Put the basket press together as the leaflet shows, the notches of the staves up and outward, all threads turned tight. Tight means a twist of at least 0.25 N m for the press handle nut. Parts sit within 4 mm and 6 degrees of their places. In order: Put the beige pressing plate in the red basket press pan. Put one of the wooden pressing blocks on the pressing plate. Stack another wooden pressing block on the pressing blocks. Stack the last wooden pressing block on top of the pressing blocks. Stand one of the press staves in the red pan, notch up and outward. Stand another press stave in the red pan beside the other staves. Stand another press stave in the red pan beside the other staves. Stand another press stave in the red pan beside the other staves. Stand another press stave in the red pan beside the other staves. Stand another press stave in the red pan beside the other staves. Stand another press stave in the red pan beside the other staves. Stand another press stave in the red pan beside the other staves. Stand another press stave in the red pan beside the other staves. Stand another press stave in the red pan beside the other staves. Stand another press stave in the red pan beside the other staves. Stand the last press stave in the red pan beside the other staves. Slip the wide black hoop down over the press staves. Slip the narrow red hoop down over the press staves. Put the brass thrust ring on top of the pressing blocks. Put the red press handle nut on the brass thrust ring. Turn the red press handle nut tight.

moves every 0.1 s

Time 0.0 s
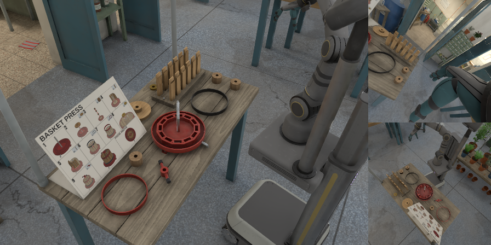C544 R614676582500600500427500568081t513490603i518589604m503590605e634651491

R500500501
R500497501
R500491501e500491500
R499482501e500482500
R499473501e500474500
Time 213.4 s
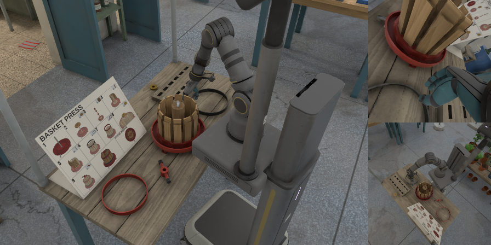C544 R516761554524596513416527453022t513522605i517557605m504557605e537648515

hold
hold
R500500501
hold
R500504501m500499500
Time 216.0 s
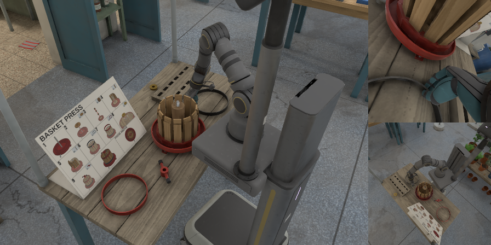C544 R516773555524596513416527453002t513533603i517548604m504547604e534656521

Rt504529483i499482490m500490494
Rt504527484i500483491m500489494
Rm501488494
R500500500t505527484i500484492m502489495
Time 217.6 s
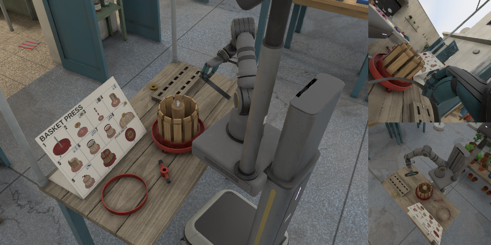C544 R529731560458587474427451453000t514535603i519544603m508547604e560653529

R477450458500483500500t503529482i498488494m497487493
R470454450502480497500
R468456447504480496500i496491495
R467457446504479495500t505530481i494493496
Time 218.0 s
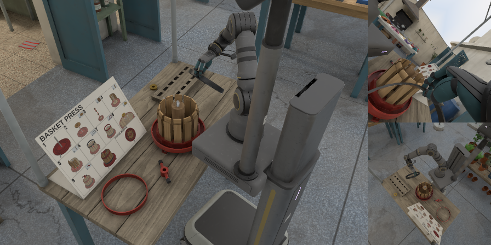C544 R520716544466588468437453438000t512535603i520543602m506547605e557642517

R467457446504479495500
R467458446505479496500t507530482i497490495
R467458446505480496500
R467457446505480497500i499487494
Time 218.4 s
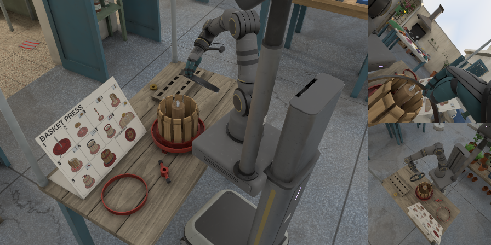C544 R510703527478591466451459423000t513535603i515544603m505546604e555634503

R467457446505480497500
R467457446505480497500
R468461446506480497500
R472476450510484496500t504531481i498489494
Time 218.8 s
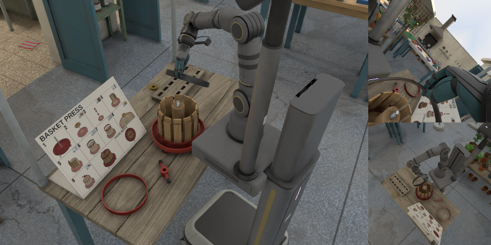C544 R500690510488594468468466412000t514534603i519544603m505546604e556630491

R478496454515488495500
R484516462519493494500
R489529469521497494500
R492533476520499494500
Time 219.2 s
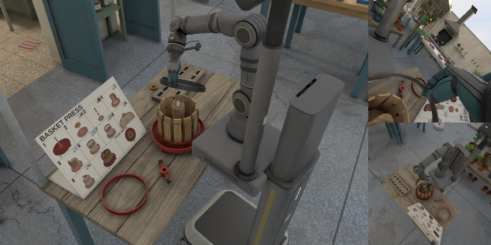C544 R495695498496599486474485405000t514534603i516544603m505546604e558629484

R495531481518500495500
R497521488513500497500
R499511494
hold
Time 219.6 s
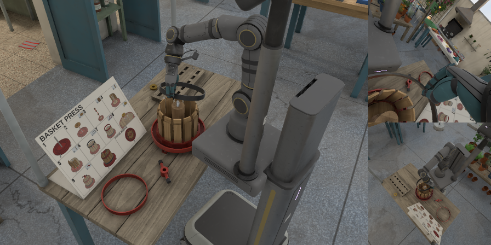C544 R494702494499600499474499404000t514534603i516544603m505546604e559628480

hold
hold
R500507499503496499500
R499516497504492500500
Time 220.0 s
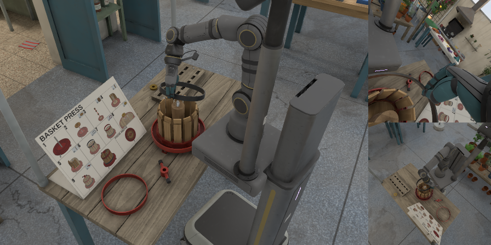C544 R494703494499600501475500403000t514534603i516545603m505546604e559628480

R499523496506488500500
R499526495506488501500
R499526495507491500500
R499525494507495499500
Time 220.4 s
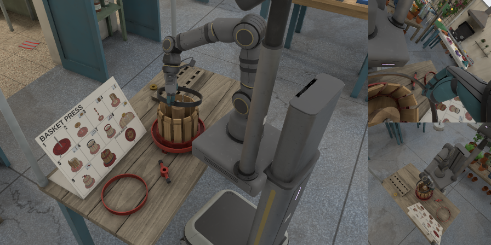C544 R494711493498600505486505401000t514534603i516545603m505546604e557629482

R499523494507497498500
R498519492508499498500
R498516491508500498500
R497514490509500498500
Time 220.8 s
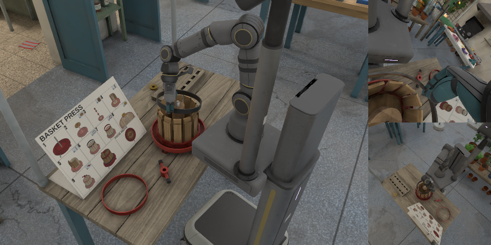C544 R493719490500599514488514402000t514534603i516545603m505546604e555629483

R497513491509500498500
R497513491509500497500t503531480i501488495m499488493
R498514493509500497500
R499515494510500497500
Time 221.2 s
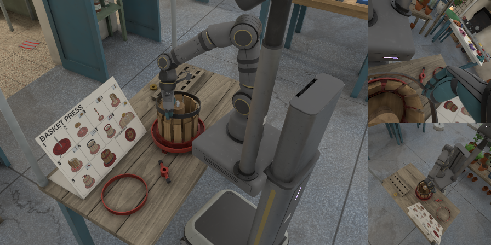C544 R492723487503597523489523403000t514534603i516545603m506546604e554629483

R499516496510500497500i500489495m498487492
R499516496510500497500
R500516497510500497500
R500515498510500498500
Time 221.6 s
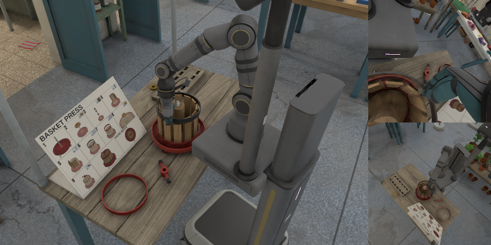C544 R492729486506594533490533406000t514534603i515545603m506546604e551630483

hold
R500505500505500499500
hold
hold
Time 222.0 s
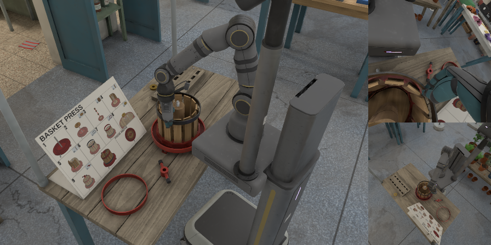C544 R492731486507592538490538408000t514534603i515545603m506546604e550630484

hold
hold
R501498502501499498500
R501498503502498497500
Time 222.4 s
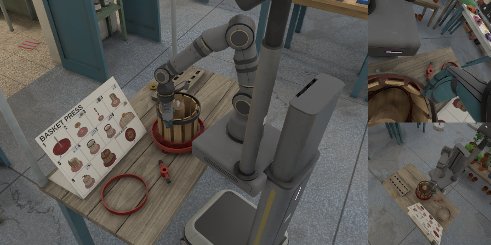C544 R492731486507592538491538408000t514534603i515545603m506546604e550630484

R501498504502498496500
R501498504502498496500
R501497503500499497500
R501496503497500499500t502532479i501488494m498486492
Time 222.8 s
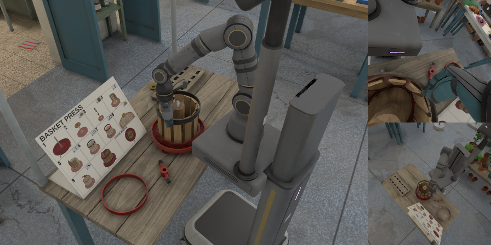C544 R493730487510592538494539408000t514534603i515545603m506546604e548631485

R501495503495501500500
R501495503495501501500
R501498501498503503500i502487493m499488493
R501502500503504505500
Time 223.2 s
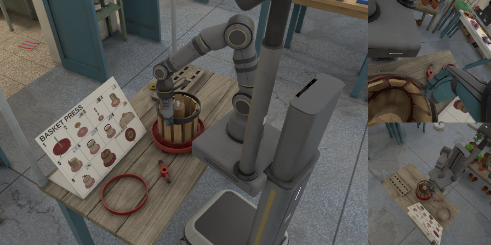C544 R493730488509594533492534406000t514535603i518545603m507546604e549631485

R501505498506505507500i501488495m499487493
R500505498507504507500i498494498m497483490
R500503499505501507500i498497499m498483490
R501500501502496506500t507531480i499494498m501488494
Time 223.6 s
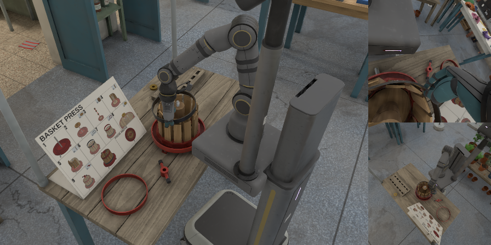C544 R493731487503592538486538409000t511536602i519545603m502547604e552630483

R501497502500492505500t507530480i499492496
R502496502498490504500
R501497501496493500500i498490496m503492497
R500500500494496496500
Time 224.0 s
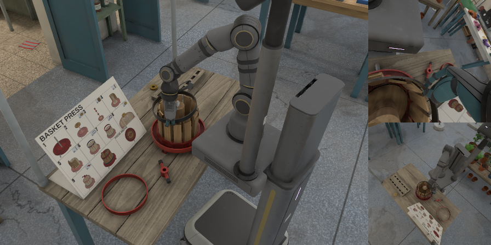C544 R493731487497593536493535407000t512537602i519547604m501547604e553629482

R498502499493499492500
R498503499493500490500t505528481i498487494m503489494
R498503499495502491500
R498503499499504493500i499486494m502487492
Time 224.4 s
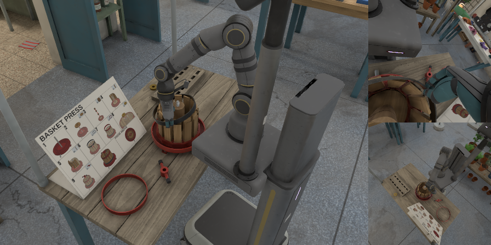C544 R492732487507596528496529404000t512537602i516547604m504548605e548631486

R499503499502506495500i500485494m500485491
R499503499503506496500i500486494m500483490
R500504499505504498500t505529481i499488495m498482489
R500506500506501500500
